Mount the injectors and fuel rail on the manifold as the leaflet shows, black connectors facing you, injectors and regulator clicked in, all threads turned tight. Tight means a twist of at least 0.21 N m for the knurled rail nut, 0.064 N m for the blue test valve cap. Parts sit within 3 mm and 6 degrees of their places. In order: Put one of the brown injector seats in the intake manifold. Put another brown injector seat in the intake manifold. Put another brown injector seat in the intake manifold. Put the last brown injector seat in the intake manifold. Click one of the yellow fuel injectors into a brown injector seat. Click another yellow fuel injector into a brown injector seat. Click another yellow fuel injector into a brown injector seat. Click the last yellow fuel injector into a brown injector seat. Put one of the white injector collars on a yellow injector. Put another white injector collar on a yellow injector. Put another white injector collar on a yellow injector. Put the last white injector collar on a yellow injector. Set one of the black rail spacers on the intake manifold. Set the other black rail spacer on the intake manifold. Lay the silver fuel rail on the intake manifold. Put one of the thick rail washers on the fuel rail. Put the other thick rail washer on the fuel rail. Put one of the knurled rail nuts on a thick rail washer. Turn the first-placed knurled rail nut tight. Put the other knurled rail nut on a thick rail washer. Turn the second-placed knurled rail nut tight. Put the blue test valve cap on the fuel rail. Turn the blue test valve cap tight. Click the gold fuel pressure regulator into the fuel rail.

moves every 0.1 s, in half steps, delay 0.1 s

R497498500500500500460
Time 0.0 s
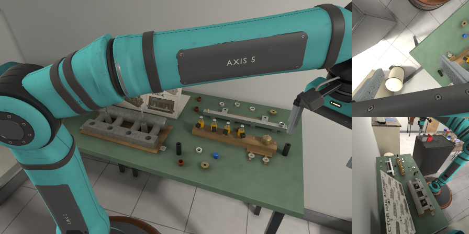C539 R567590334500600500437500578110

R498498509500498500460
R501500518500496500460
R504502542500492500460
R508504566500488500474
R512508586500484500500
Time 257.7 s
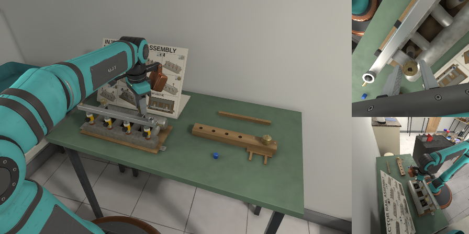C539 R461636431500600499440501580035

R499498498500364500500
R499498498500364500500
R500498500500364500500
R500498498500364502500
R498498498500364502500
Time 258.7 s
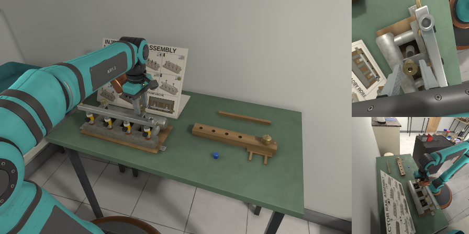C539 R461636431500600500460500408035

R500498498500364500500
R500498498500364500500
R500498500500364500500
R498498499500372500500
R498498499498410499500
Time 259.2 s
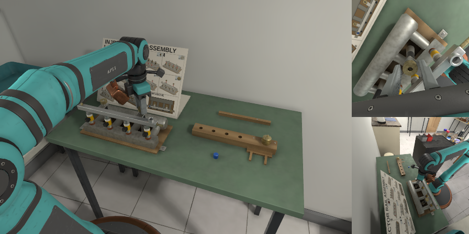C539 R461636431500600500559500419035

hold
hold
R499498498500498500465
hold
hold
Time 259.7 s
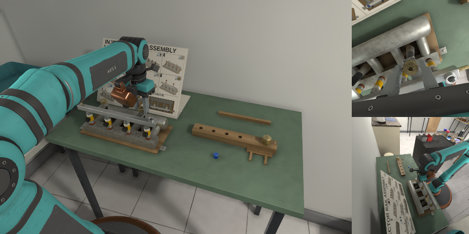C539 R461636431500600500586500449034

hold
R499498498500508500500
R499498498500546500500
R499498498500592500500
R499498498500624500500
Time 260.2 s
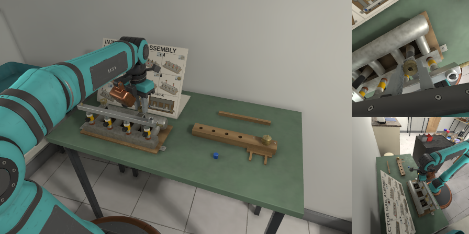C539 R461636431500600500577500436026

R499498499500634500500
R498498499500636500500
R498498499500636500500
R498498498500636500500
R500498498500636498500
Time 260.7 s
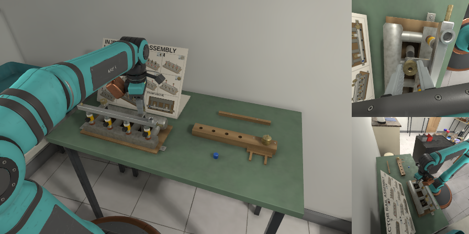C539 R461636431500600500486500401026

R500498498500636498500
R499498498499636498500
R499498498500636500500
R498498499500636500500
R499498497500636500500
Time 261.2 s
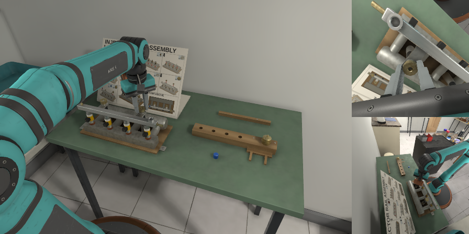C539 R461636431500600500408500462026

R499498498501636498500
R498498498500636498500
R498498498500636498500
R499498498499636498500
R499498498499636498500
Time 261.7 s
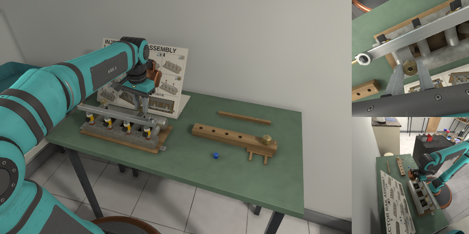C539 R462636431500600500420500560026

R499498499499636499500
R498498499498636499500
R499498497498636499500
R498498498498636500500
R498496498498636500500
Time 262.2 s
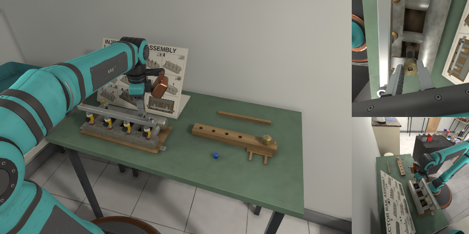C539 R462636431500600500512500599026

R498496498498636500500
R497496499498636501500
R499496498500636500500
R499496499500636500500
R498496499500630500500
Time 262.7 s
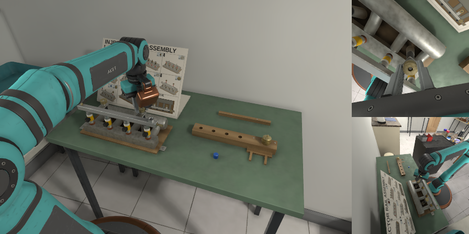C539 R462636431500600500591500540026

R498496499500590500500
R498496500500546500500
hold
hold
hold
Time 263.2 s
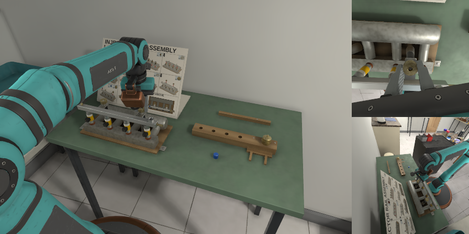C539 R461636431500600500600500491026

R498498498500500500510
R498498498500492500509
R498500498500452500500
R500500498500408500500
R500498498500376500500
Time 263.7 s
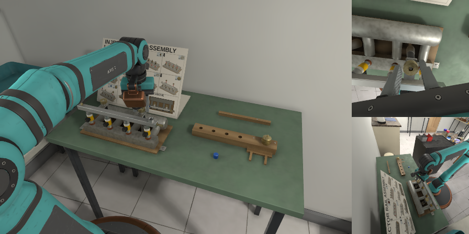C539 R461636431500600500600500506035

R500498498500366500500
R498498499500364500500
R498498499500364500500
R499498499500364500500
R499498498500364500500
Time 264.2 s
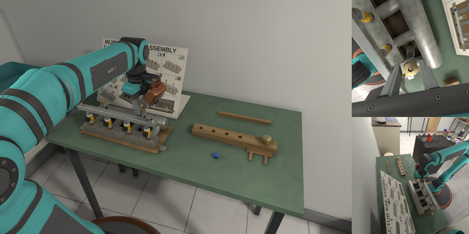C539 R461636431500600500548500588035

R499498498500364500500
R500498498500364500500
R500498498502364500500
R499498498502364500500
R498498499502364501500
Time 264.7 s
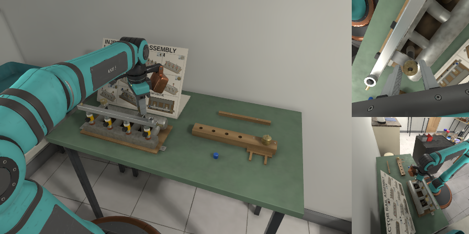C539 R461636431500600500448500586035

R498498499500364500500
R499498498500364500500
R499498498500364500500
R499498498501364502500
R500498498500364502500
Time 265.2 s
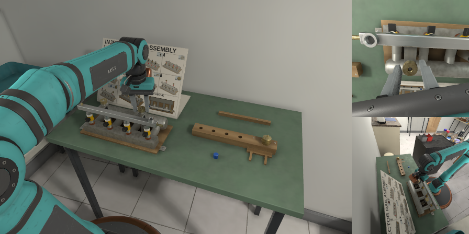C539 R461636431501600500400501498035

R500498498500364502500
R499498497500364500500
R498498499500364500500
R499498499500364500500
R499498498500364500500
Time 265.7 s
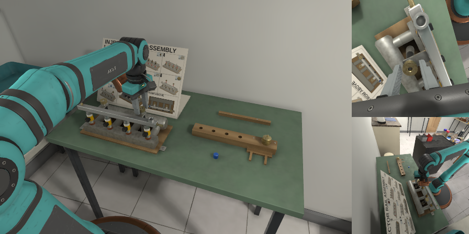C539 R461636431500600500451500413035

R499498498500364500500
R500498498500364500500
R500498498500364500500
R498498498500364502500
R498498499499372502500
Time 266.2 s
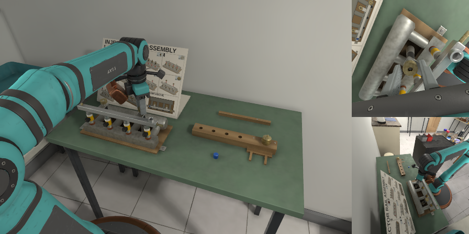C539 R461636431500600500550500414035

R498498499500410500500
hold
hold
R499498498500498500465
hold
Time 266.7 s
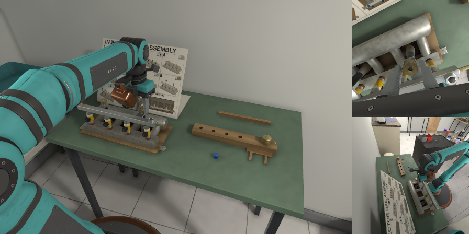C539 R461636431500600500586500448034

hold
hold
R499498498500508500500
R499498498500548500500
R499498498500592500500
R499498498500622500500
